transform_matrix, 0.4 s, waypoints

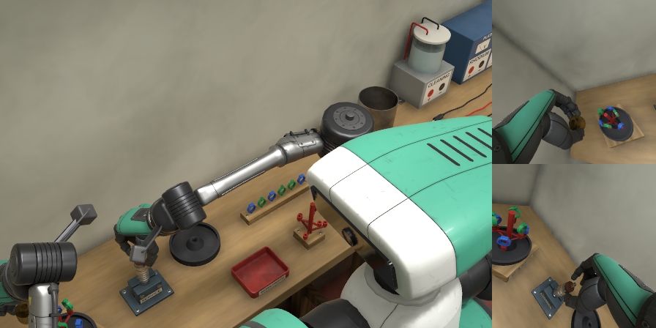R 471 211 129, 4 2 -100, 92 38 4, 17, tips 15 25 124, 15 69 126, 6 44 75, -10 40 66, -21 39 60. L 399 429 252, 1 0 -100, -88 -48 -1, 23, tips 16 -26 124, 24 -63 125, 6 -65 125, -10 -43 56, -22 -42 51. Base. Camera -185 446 1020, 57 -43 -70, -60 -80 -1
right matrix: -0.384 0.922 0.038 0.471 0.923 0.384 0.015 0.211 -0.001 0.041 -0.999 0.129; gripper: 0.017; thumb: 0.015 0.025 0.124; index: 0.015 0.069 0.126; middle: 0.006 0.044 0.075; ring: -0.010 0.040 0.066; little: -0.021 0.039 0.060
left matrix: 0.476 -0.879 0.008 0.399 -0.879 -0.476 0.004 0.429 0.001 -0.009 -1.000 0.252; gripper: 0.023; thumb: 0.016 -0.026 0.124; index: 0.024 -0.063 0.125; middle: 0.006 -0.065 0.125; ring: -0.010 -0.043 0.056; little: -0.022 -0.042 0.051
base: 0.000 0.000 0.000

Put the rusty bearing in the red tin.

right matrix: -0.385 0.922 0.038 0.471 0.923 0.385 0.015 0.211 -0.001 0.041 -0.999 0.120; thumb: 0.015 0.025 0.125; middle: 0.006 0.044 0.074
left gripper: 0.008; thumb: 0.016 -0.042 0.120; index: 0.023 -0.056 0.123; middle: 0.006 -0.055 0.121; ring: -0.010 -0.042 0.056
